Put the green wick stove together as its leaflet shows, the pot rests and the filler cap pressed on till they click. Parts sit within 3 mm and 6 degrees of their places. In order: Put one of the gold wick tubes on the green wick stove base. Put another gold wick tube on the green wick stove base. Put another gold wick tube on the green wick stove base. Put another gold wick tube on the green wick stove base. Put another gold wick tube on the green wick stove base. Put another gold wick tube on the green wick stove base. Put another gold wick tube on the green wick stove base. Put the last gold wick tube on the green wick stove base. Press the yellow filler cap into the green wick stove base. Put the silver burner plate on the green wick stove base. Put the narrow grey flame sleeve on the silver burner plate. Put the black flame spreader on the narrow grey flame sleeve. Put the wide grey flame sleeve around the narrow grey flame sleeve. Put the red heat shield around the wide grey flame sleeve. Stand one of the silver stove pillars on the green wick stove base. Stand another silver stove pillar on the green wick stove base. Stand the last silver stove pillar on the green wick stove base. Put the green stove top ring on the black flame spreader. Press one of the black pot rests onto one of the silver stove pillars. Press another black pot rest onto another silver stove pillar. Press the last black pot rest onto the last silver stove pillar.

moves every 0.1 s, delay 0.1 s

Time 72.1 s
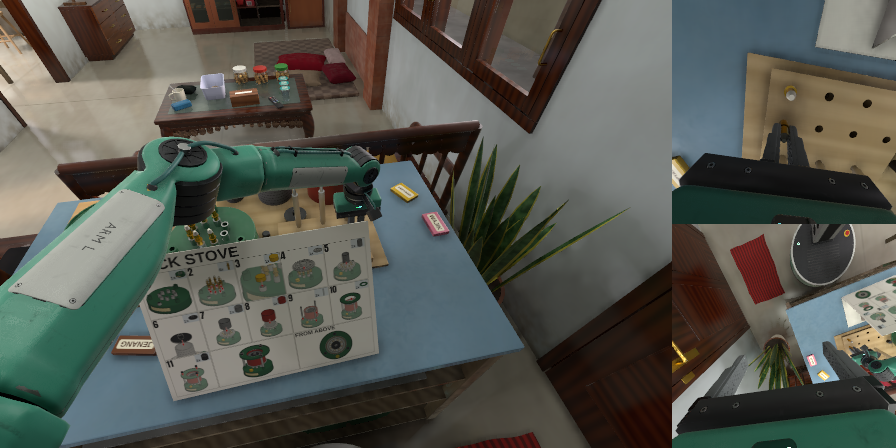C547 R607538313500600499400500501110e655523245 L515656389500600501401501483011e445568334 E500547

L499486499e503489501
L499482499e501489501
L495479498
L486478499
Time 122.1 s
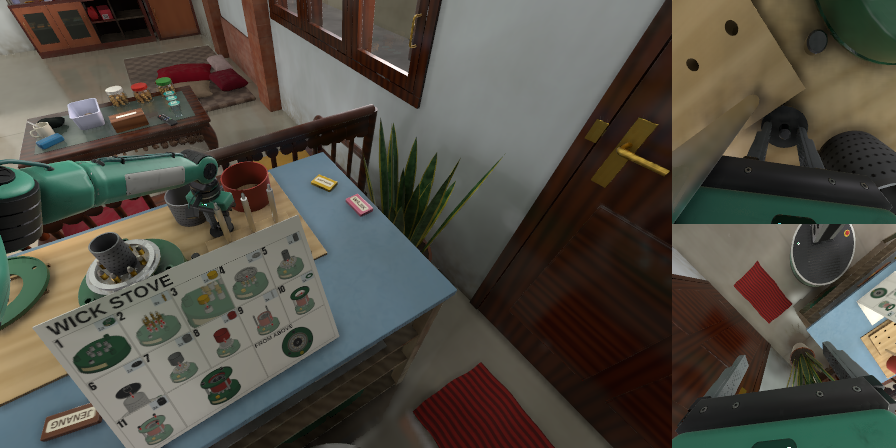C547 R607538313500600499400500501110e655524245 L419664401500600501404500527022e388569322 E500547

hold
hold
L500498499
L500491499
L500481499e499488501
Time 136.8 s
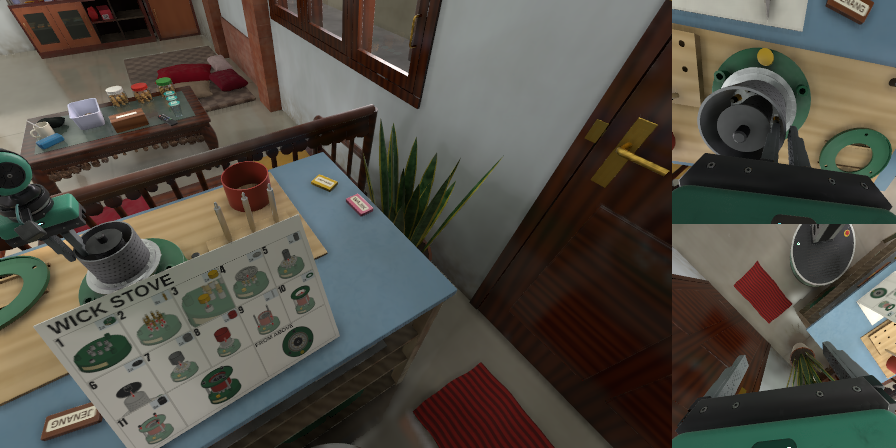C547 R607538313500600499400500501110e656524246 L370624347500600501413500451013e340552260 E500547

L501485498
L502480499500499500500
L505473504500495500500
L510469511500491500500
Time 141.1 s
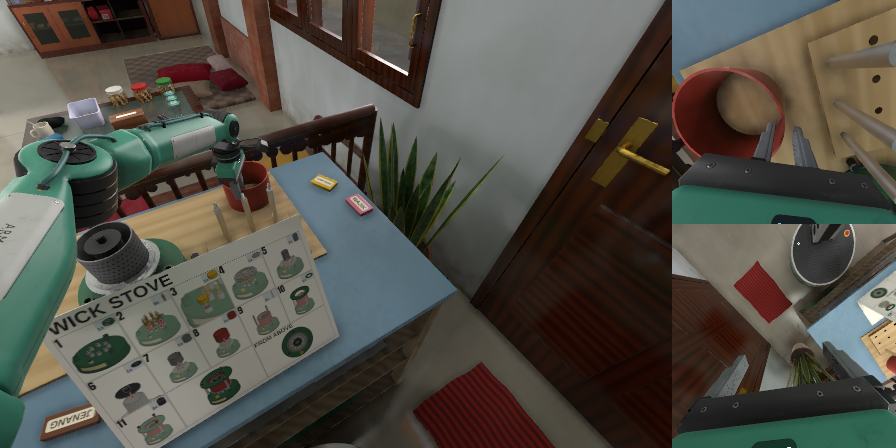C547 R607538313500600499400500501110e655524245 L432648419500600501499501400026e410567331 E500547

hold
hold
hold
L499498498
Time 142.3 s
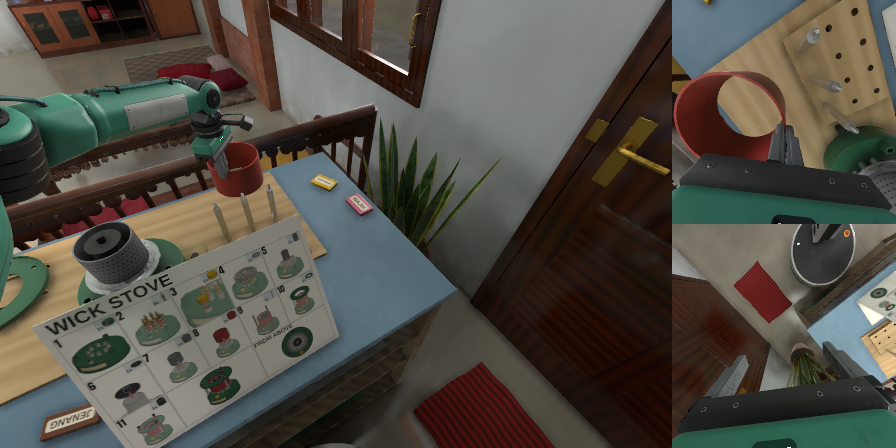C547 R607538313500600499400500501110e655524245 L426622411499600501477501403001e393549325 E500547

L474461469500513499500e463476476
L472463467500512499500e463480473
L471466466500512500500e465483471
L470469465500513500500e466486469
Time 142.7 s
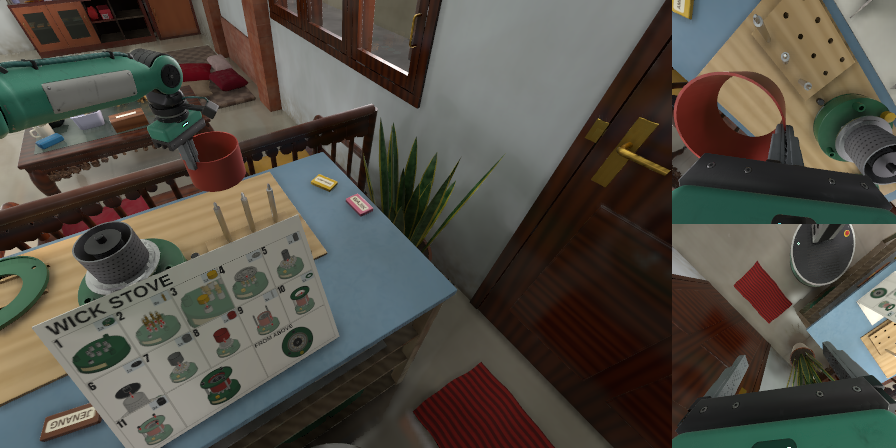C547 R607538313500600499400500501110e655524245 L414607398500600501459501409001e376539312 E500547

L469471463500513500500e467490468
L468473462500512500500e468493466
L467476461500512500500e469496464
L467477461500512500500e471498463
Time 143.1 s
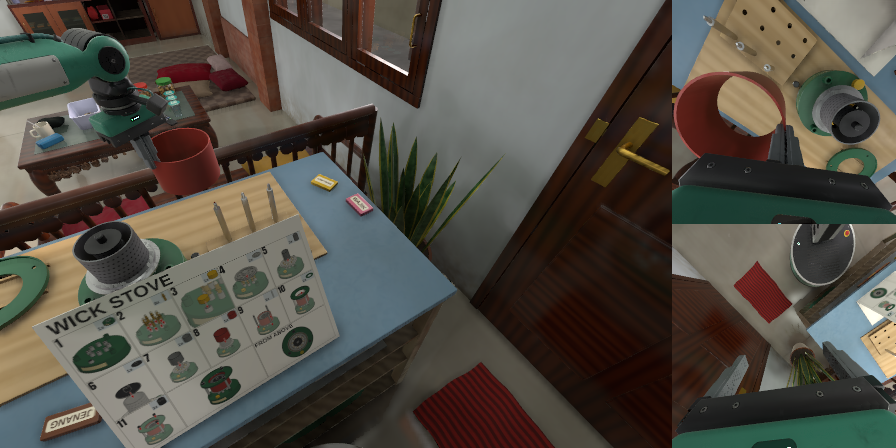C547 R607538313500600499400500501110e655524245 L400596383499600501443501418001e361535297 E500547

L467479461500512500500e473501462
L467481460500513500500e474505460
L466483459500513499500e476508460
L465486459500512499500e478510459
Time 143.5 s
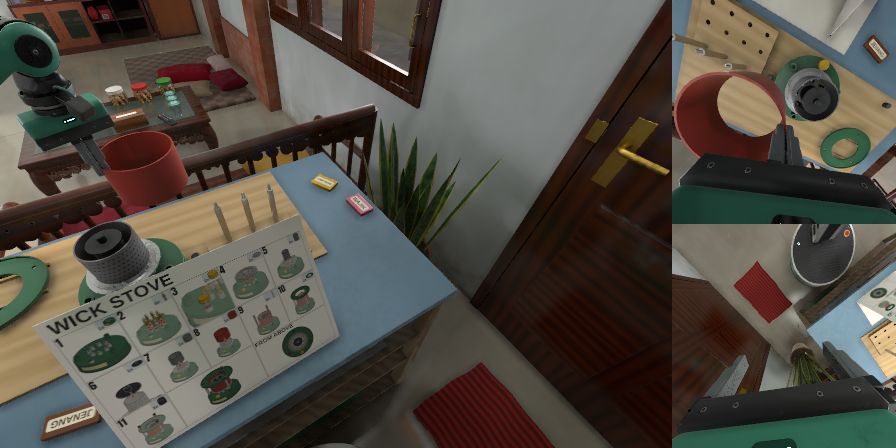C547 R607538313500600499400500501110e655524245 L384588364500600502427501432001e350537279 E500547

L465489459500512500500
L465493459500512500500
L468500462500511500500
L474507468500510500500
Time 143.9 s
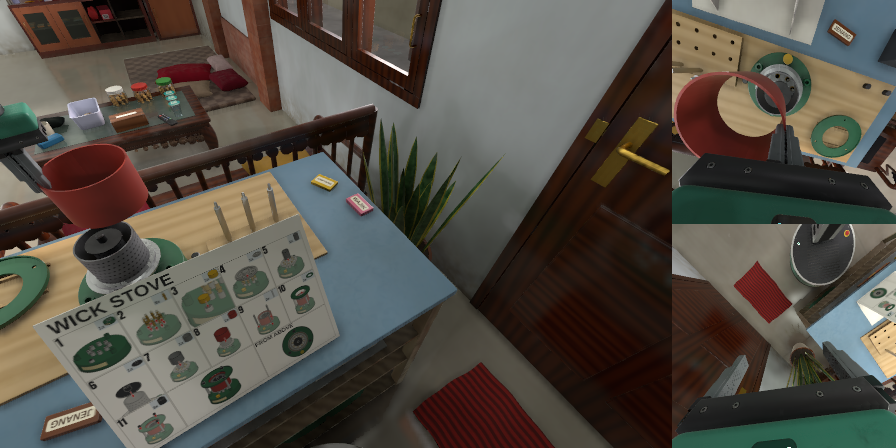C547 R607538313500600499400500501110e656523246 L370587348500600502416501446001e341544261 E500547

L483513479500507500500
L492515489500505500500
L498512496
L500507498
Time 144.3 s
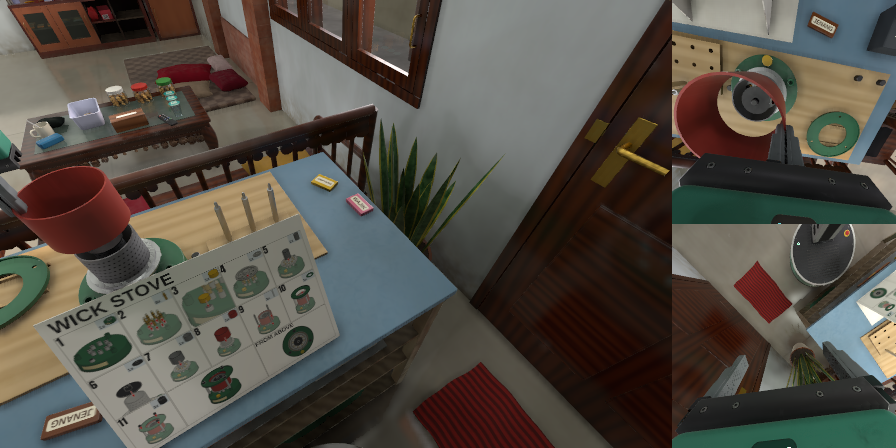C547 R607538313500600499400500501110e656523246 L366593344499600501413500451001e339549255 E500547

hold
hold
L501498499500500499500
hold
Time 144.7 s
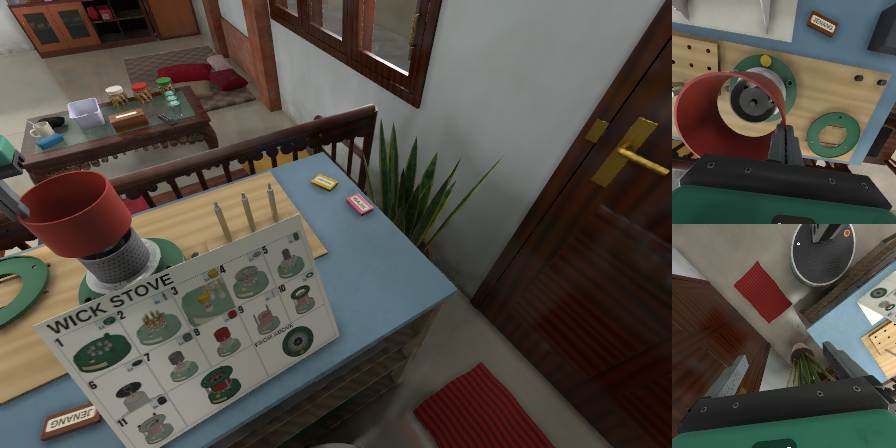C547 R607538313500600499400500501110e656523246 L366593344499600501413500451001e339549255 E500547

hold
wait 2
L501498499
L502498499
hold
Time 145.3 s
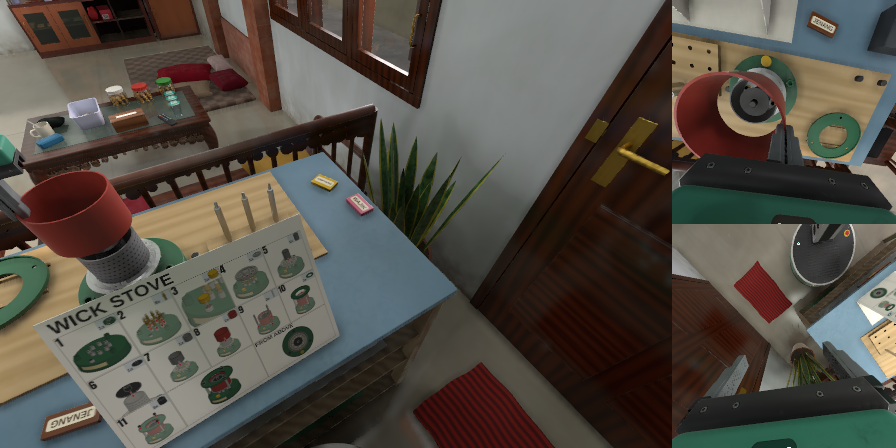C547 R607538313500600499400500501110e656523246 L367593344500600501413500451001e339549255 E500547

hold
hold
L502506497
L503515496
L502524497
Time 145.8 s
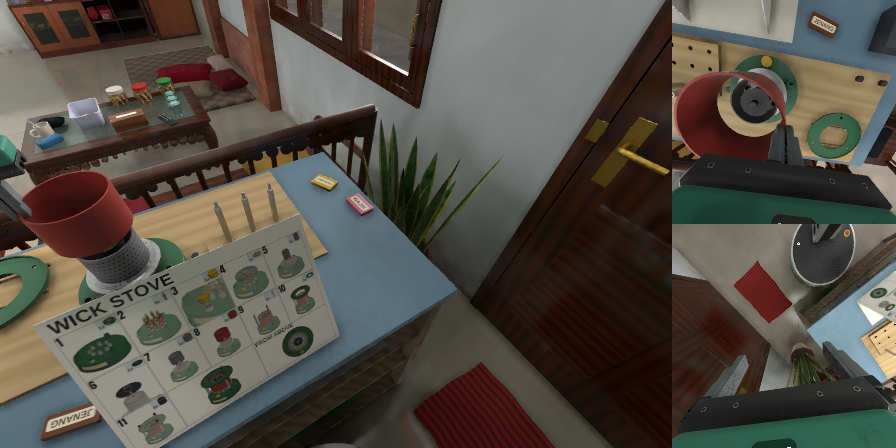C547 R607538313500600499400500501110e655523246 L367596344500600501413500451001e339550254 E500547

L501530499
L501534499
L501534498e500502500
L500529498e500501501
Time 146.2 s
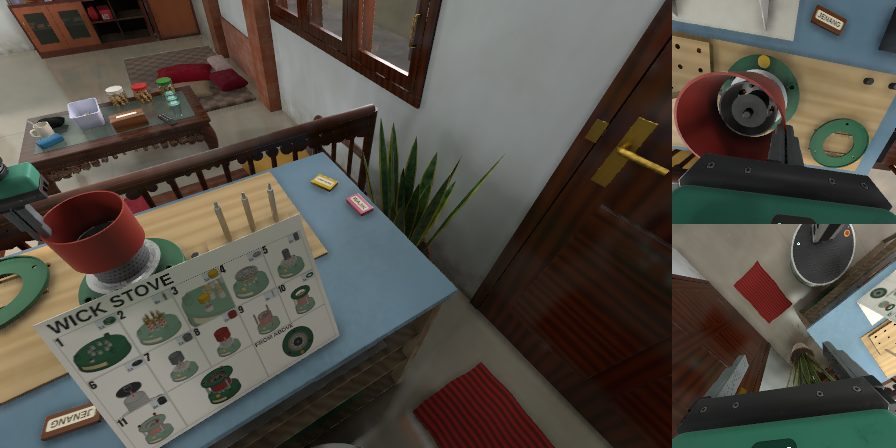C547 R607538313500600499400500501110e656523246 L368610344500600501413500451001e339552254 E500547

L500522499e500501501
L501515498e500501501
L501507499
hold
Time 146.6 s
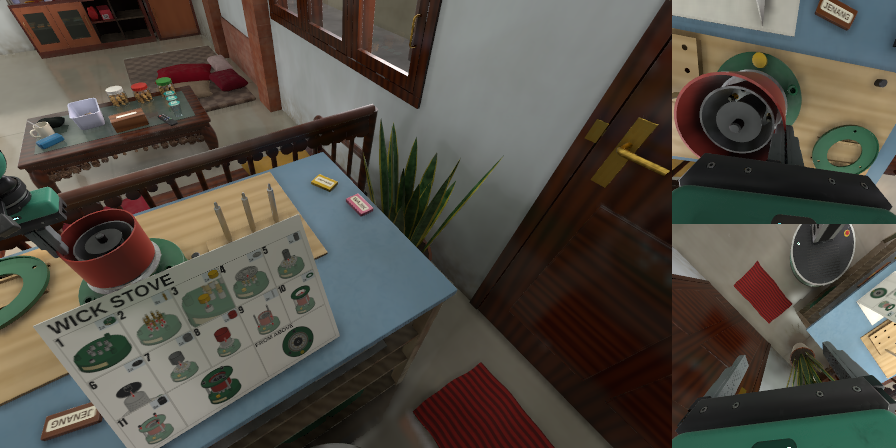C547 R607538313500600499400500501110e656524246 L368619344500600501413500451001e339553255 E500547

hold
hold
L500500499
L500502500
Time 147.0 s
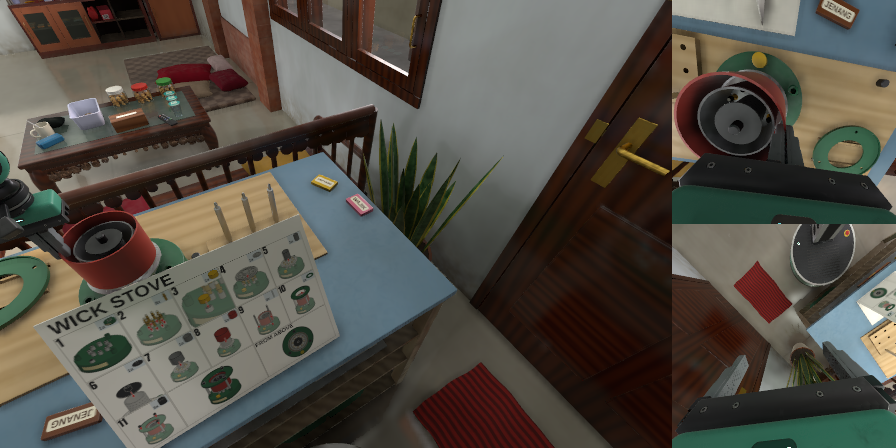C547 R607538313500600499400500501110e656524246 L367620344500600501413500451001e339553255 E500547

L500503500
L500503499
L500504498
L499503498
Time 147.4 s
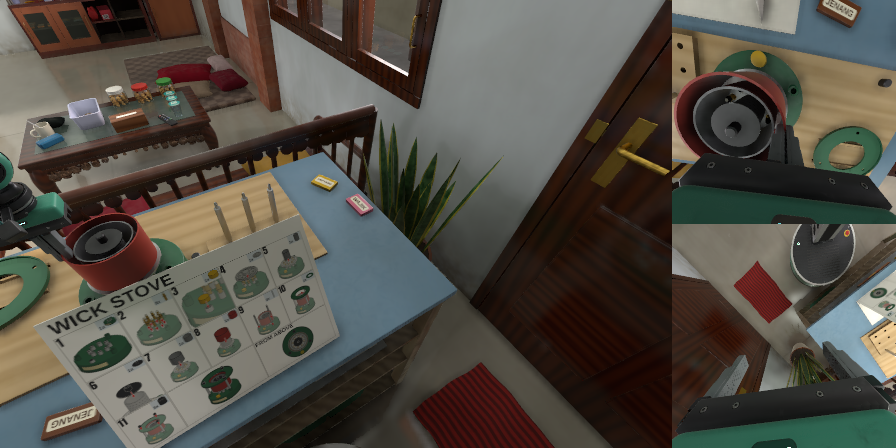C547 R607538313500600499400500501110e656524246 L367623344500600501413500451001e339553255 E500547

L499501498
hold
hold
hold
L501499499500500500510
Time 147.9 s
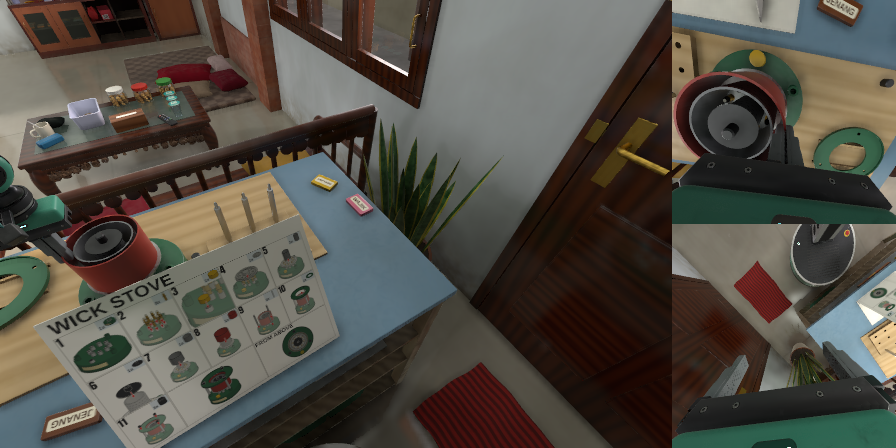C547 R607538313500600499400500501110e656524246 L367623344500600501413501451001e339553255 E500547

L501499499500500500507
hold
hold
L500494499
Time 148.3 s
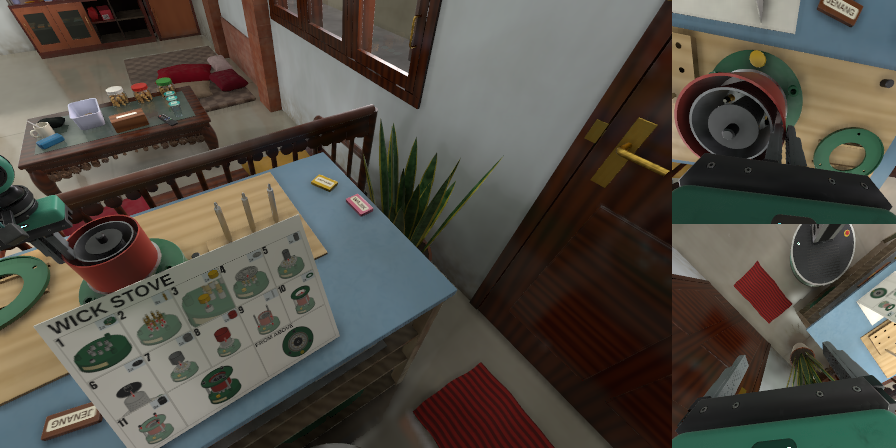C547 R607538313500600499400500501110e656524246 L367623344500600501413501451006e339553255 E500547

L500483499
L503476501
L509474506
L520478513
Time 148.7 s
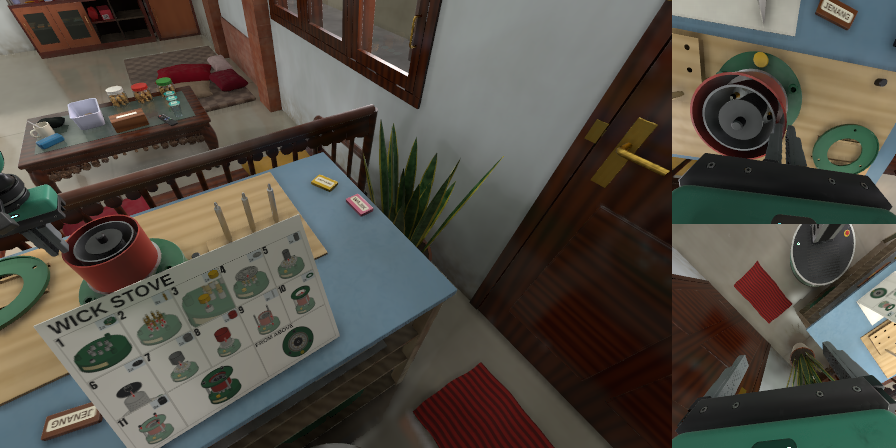C547 R607538313500600499400500501110e656524246 L369615345500600501413501451006e339552256 E500547

L531485522
L539493528500500500528e513480540
L542499531
L543502531
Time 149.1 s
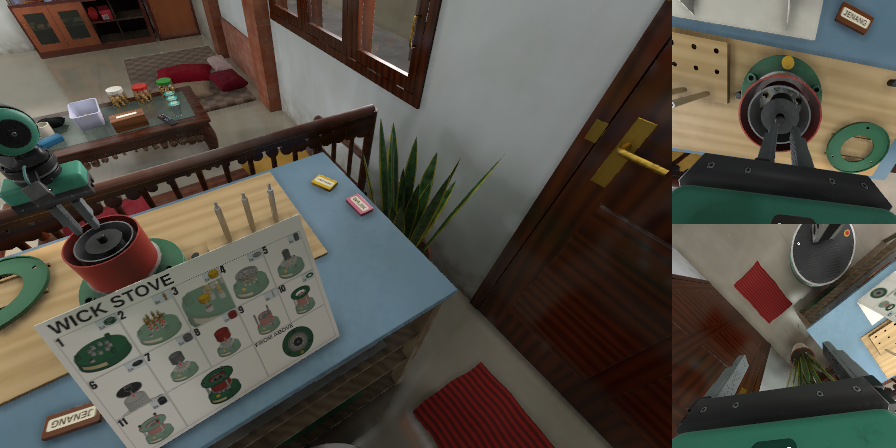C547 R607538313500600499400500501110e655524246 L384611356500600501413500451034e345545271 E500547

L543505530
L543507530
L542509530e528493545
L542511530
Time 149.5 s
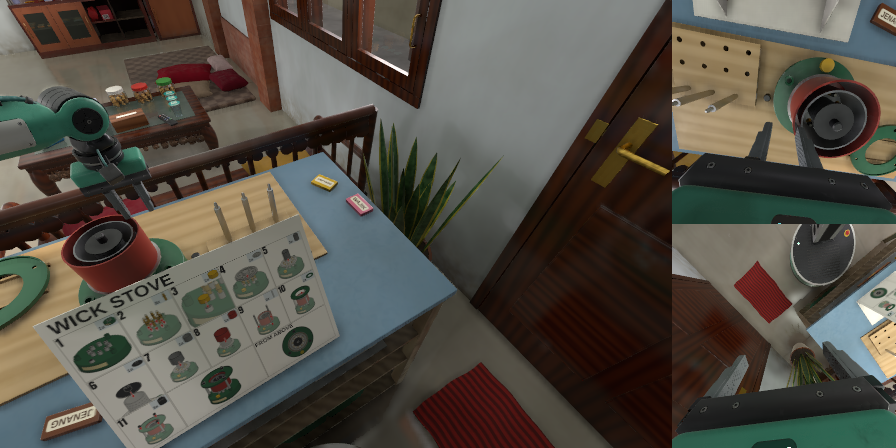C547 R607538313500600499400500501110e655524246 L403614369500600501413500451034e355541291 E500547

L542511530501500500500
L540511529
L537511527
L530509522e528503528
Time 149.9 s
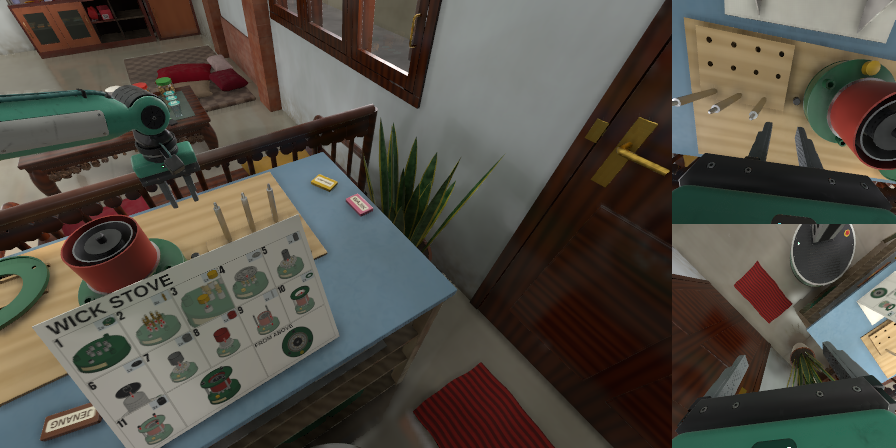C547 R607538313500600499400500501110e655524245 L420620382500600501413500451034e368542307 E500547

L522507515e523500521
L514504509e515501513
L508502505e509503508
L503501502e505504505
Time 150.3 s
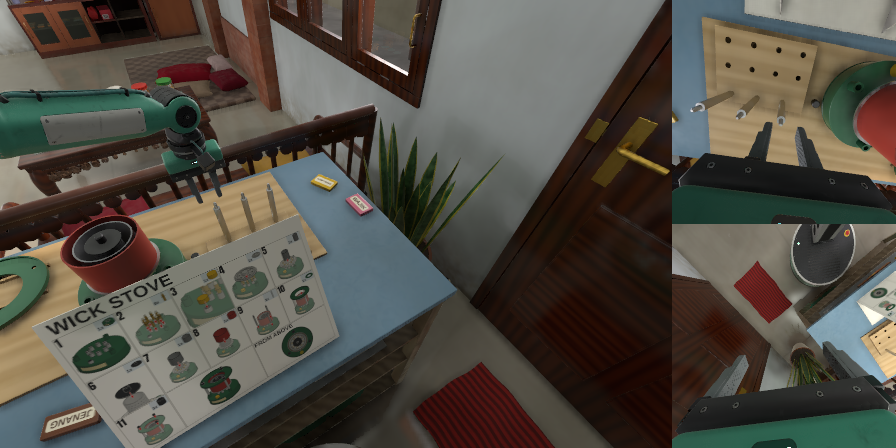C547 R607538313500600499400500501110e655524245 L427622387500600501413500451034e375543313 E500547

hold
hold
hold
L500498499
hold
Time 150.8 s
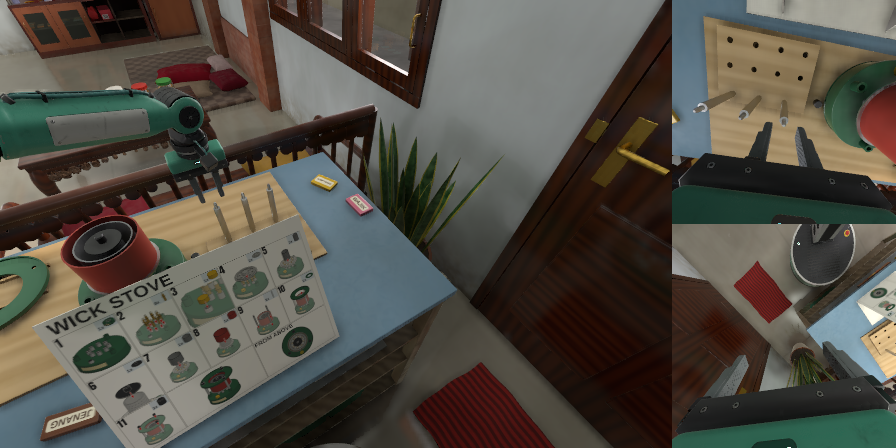C547 R607538313500600499400500501110e655524245 L428622388500600501413501451034e376543313 E500547

L499498499
hold
hold
hold
L499506500
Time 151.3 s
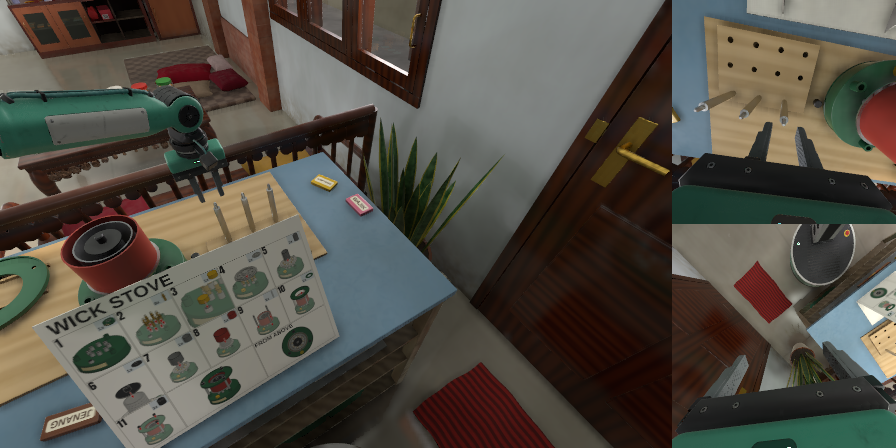C547 R607538313500600499400500501110e655524245 L428622388500600501413501451034e375543313 E500547

L499513500
L499519499
L499521499
L499522499
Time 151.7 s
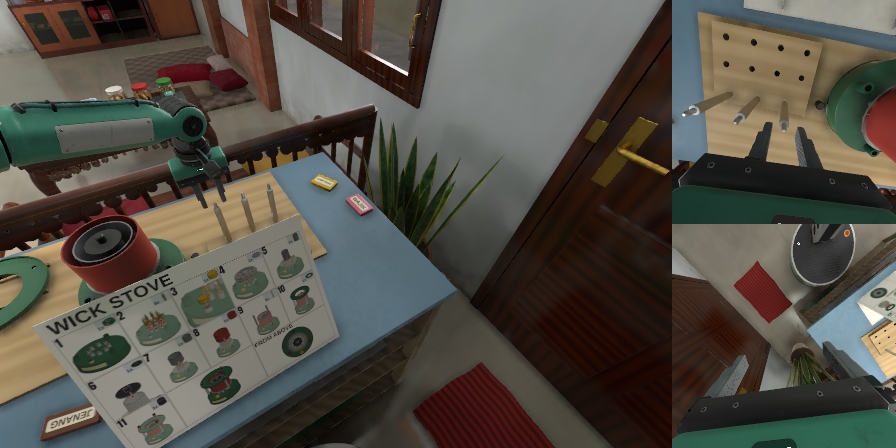C547 R607538313500600499400500501110e655524245 L428630388500600501413501451034e376547314 E500547

L499519499
L500513499e505506505
L500507499e504501503
hold
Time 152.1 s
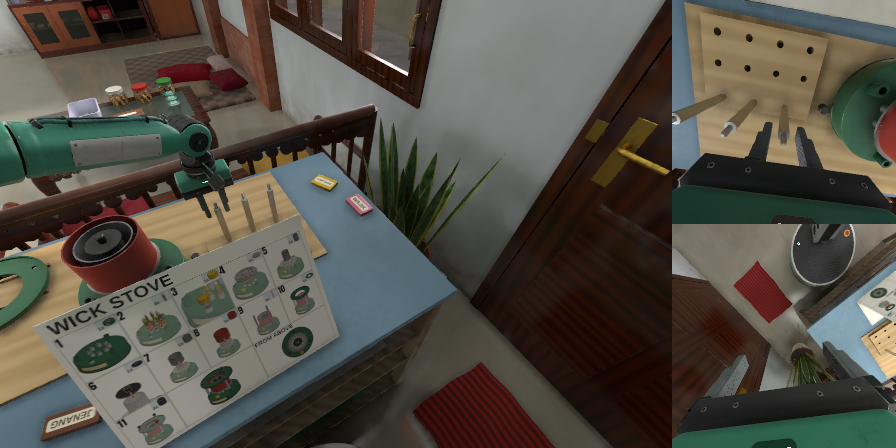C547 R607538313500600499400500501110e655524245 L428636388500600501413501451034e377549315 E500547

hold
L499499499
L499500499500500500466
hold
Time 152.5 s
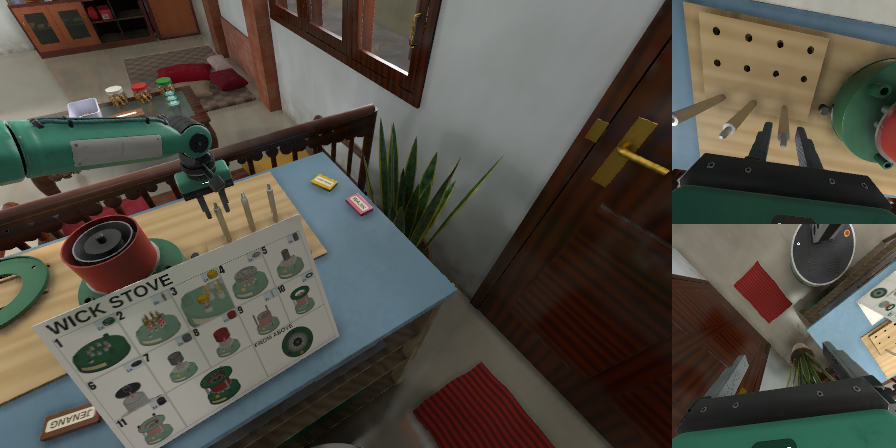C547 R607538313500600499400500501110e655524245 L427636388500600501413501451024e377549315 E500547

hold
hold
L500496499
L500492499
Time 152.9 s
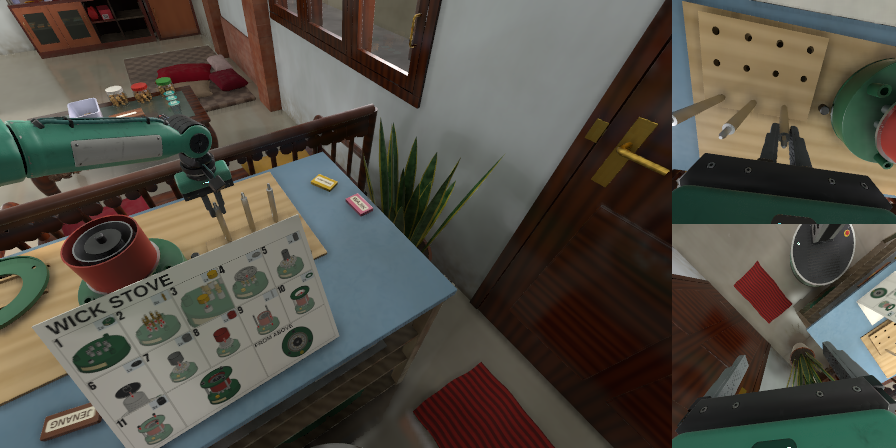C547 R607538313500600499400500501110e655524245 L428635388500600501413500451015e377549315 E500547

L499486499
L499482498
L499475498500501500500
L498467497500504500500
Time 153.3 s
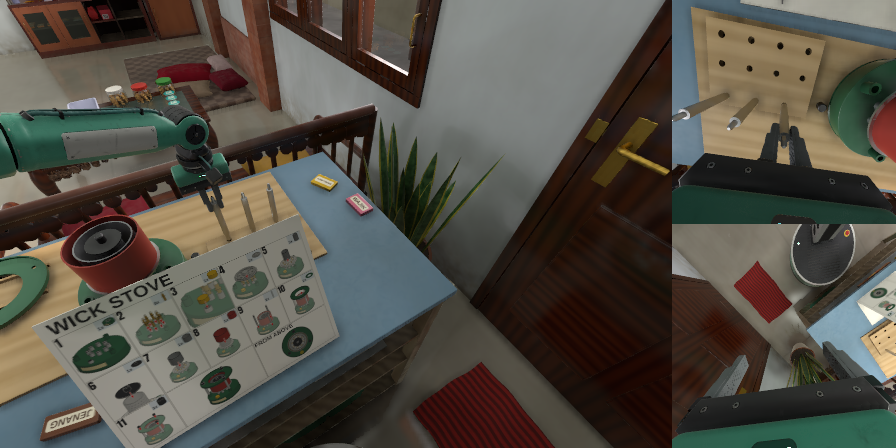C547 R607538313500600499400500501110e655524245 L427627388500600501412501452015e376546314 E500547

L494458494500506500500e494482492
L490452490500508500500e490478487
L485450484500509500500e486480483
L479452479500509500500e481483477
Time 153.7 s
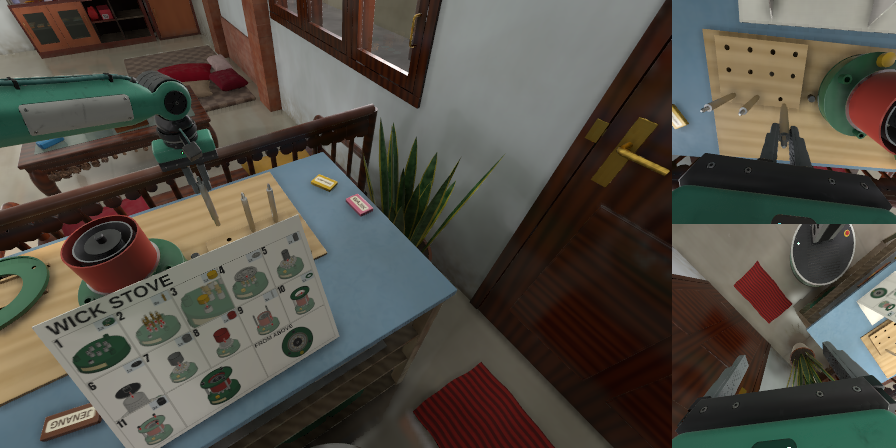C547 R607538313500600499400500501110e655524245 L423609384500600502408501462015e370538307 E500547

L475456475499509500500
L471460472499509500500
L468465469500508500500
L466469466500508500500
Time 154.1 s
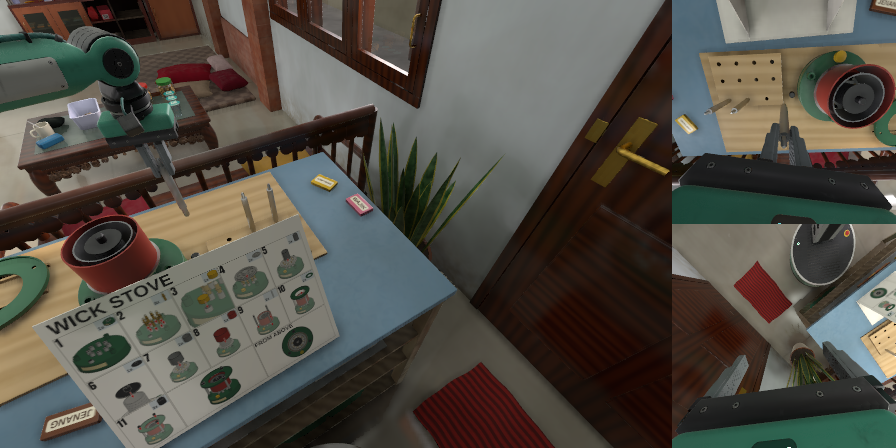C547 R607538313500600499400500501110e655524245 L411592373500600502403501474015e359533294 E500547

L465473464499509501500e477498464
L464476464499509501500
L462480463499509500500
L461485461499509500500
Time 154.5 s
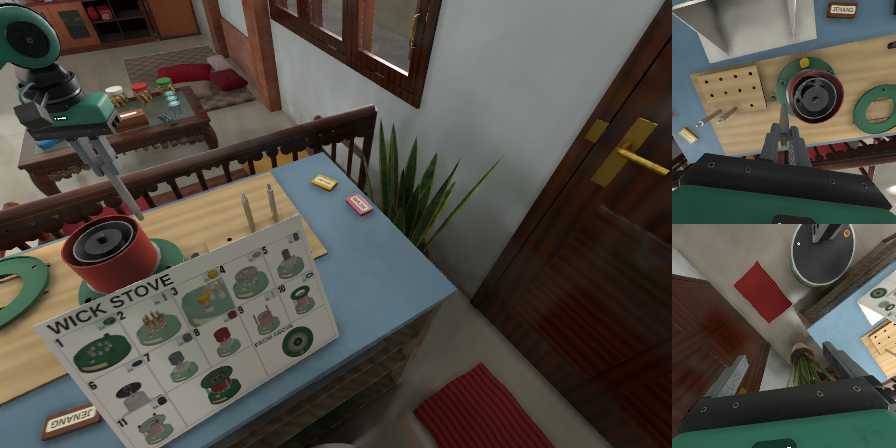C547 R607538313500600499400500501110e655524246 L394581356500600501401500489015e349535277 E500547

L460489460500509500500
L460493460500509500500
L461500461499509501500
L463508463499508501500
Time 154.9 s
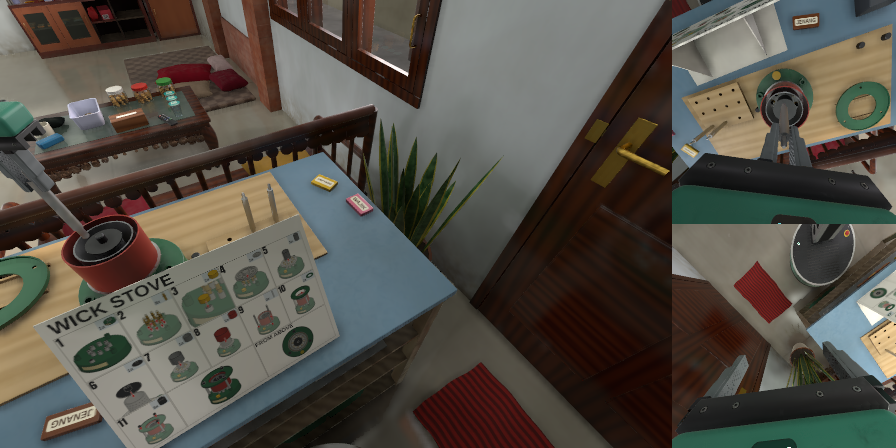C547 R607538313500600499400500501110e656524246 L379579342500600502400500501015e341545258 E500547

L471517471500507500500
L481525481500506500500
L491531490
L497534495
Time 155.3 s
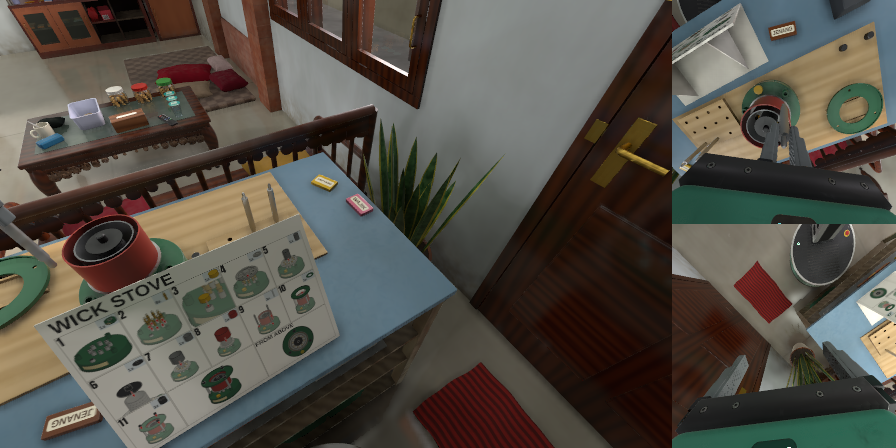C547 R607538314500600499400500501110e656524246 L370590333500600502400500509015e338554247 E500547

L500535498500501500500
L500534499
L500532499500500500500
L500527498
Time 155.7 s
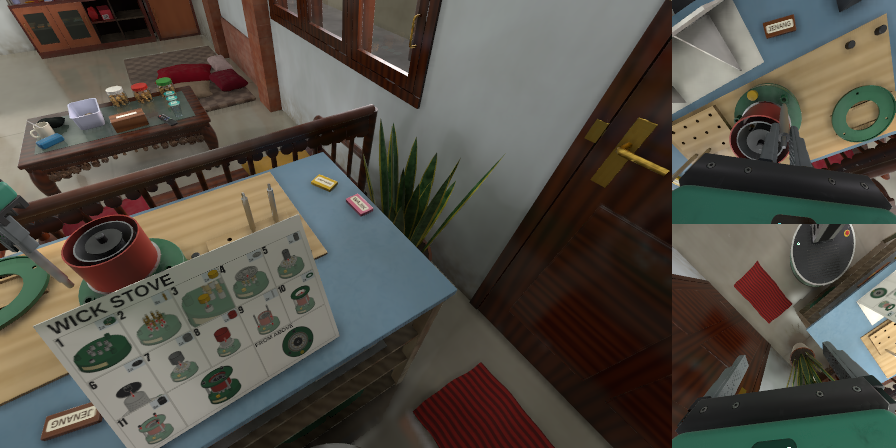C547 R607538313500600499400500501110e655524246 L370605333500600501400500510015e338556245 E500547

L501519498
L501511499
L501504499
hold
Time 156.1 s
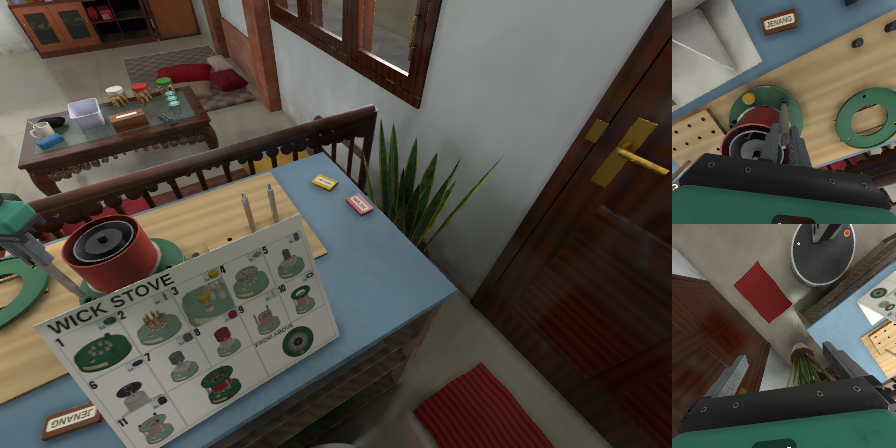C547 R607538313500600499400500501110e656524246 L370611333500600501400500510015e337557245 E500547

L500499499
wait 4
L501500499
hold
hold
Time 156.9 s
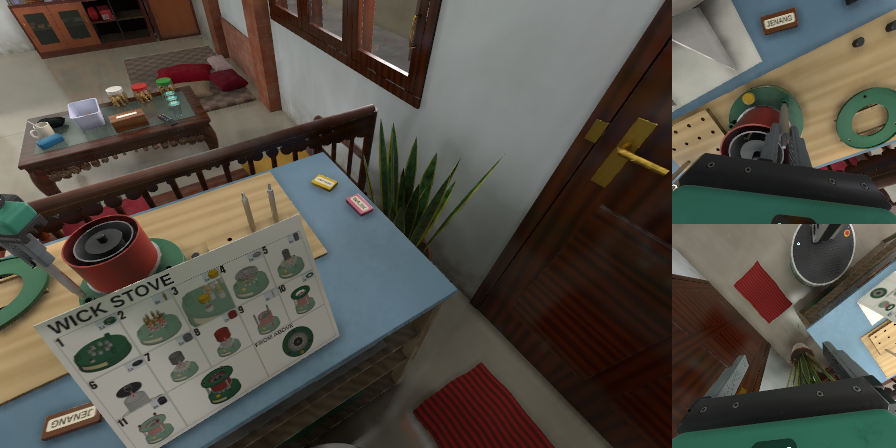C547 R607538313500600499400500501110e656524246 L370611333500600501400500510015e337557245 E500547

hold
L500504499
L500510499
L500511499
L500509499
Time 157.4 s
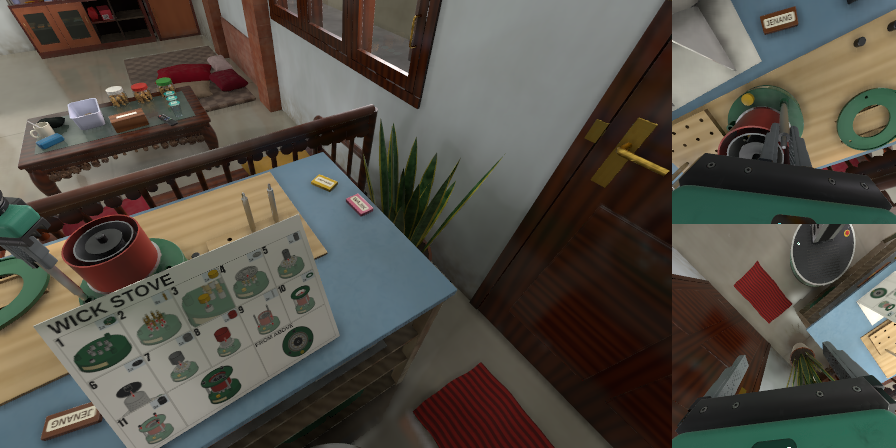C547 R607538313500600499400500501110e655524246 L370615333500600501400500510015e337557245 E500547

L500510499
L500512499
L500511499
L500509499
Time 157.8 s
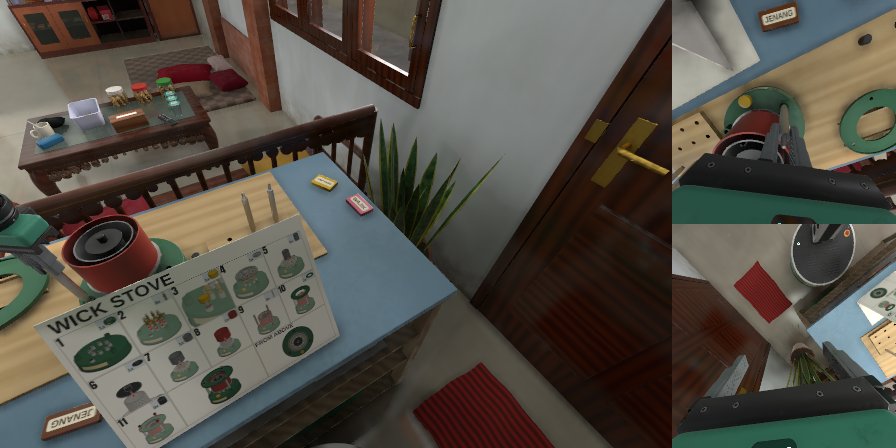C547 R607538313500600499400500501110e655524246 L370620333500600501400500510015e338557245 E500547

L500505499
hold
hold
hold
